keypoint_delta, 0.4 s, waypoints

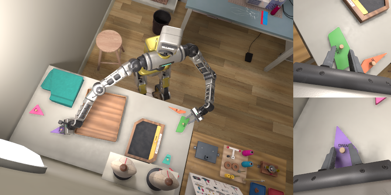R -484 1622 301, -69 72 -10, -14 0 99, 33. L 494 1583 385, -60 72 -36, -52 0 85, 33. Base. Camera 1648, 10 94 34, 99 -10 0

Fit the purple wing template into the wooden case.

R500493500495499533504499468 B500500500
